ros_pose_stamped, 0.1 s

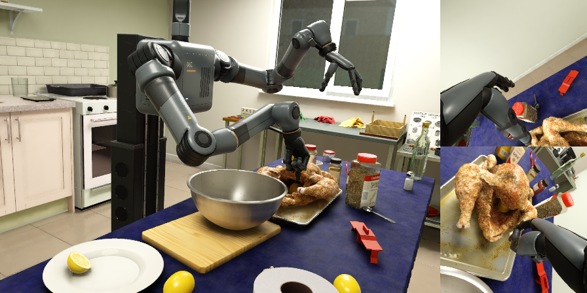R 473 69 149, 3 -34 -94, 38 87 -31, 0, tips 35 77 94, 30 110 121, 6 40 65, -13 38 60. L 571 235 444, 0 0 -100, -100 0 0, 96, tips 17 13 122, 29 -106 123, 6 -107 125, -18 -107 121. Base. Camera 746 -1129 509, -41 89 -22, 90 43 6
right_pose: {position: {x: 0.4729, y: 0.0688, z: 0.1492}, orientation: {x: 0.186, y: 0.967, z: -0.168, w: 0.050}}
right_gripper: {position: 0.0000}
right_thumb: {thumb_x: 0.0355, thumb_y: 0.0768, thumb_z: 0.0942}
right_index: {index_x: 0.0295, index_y: 0.1101, index_z: 0.1207}
right_middle: {middle_x: 0.0056, middle_y: 0.0403, middle_z: 0.0649}
right_ring: {ring_x: -0.0130, ring_y: 0.0376, ring_z: 0.0597}
left_pose: {position: {x: 0.5706, y: 0.2355, z: 0.4444}, orientation: {x: 0.707, y: -0.707, z: 0.000, w: 0.001}}
left_gripper: {position: 0.0960}
left_thumb: {thumb_x: 0.0169, thumb_y: 0.0127, thumb_z: 0.1220}
left_index: {index_x: 0.0291, index_y: -0.1060, index_z: 0.1235}
left_middle: {middle_x: 0.0056, middle_y: -0.1069, middle_z: 0.1246}
left_ring: {ring_x: -0.0180, ring_y: -0.1070, ring_z: 0.1210}
base: {forward: 0.0000, left: 0.0000, turn_left: 0.000}

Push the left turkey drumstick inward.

right_pose: {position: {x: 0.4192, y: 0.0698, z: 0.1523}, orientation: {x: 0.163, y: 0.965, z: -0.197, w: 0.052}}
right_thumb: {thumb_x: 0.0355, thumb_y: 0.0768, thumb_z: 0.0941}
right_index: {index_x: 0.0295, index_y: 0.1103, index_z: 0.1202}
right_middle: {middle_x: 0.0056, middle_y: 0.0402, middle_z: 0.0656}
right_ring: {ring_x: -0.0128, ring_y: 0.0377, ring_z: 0.0596}
left_pose: {position: {x: 0.5704, y: 0.2353, z: 0.4446}, orientation: {x: 0.707, y: -0.707, z: 0.000, w: 0.000}}
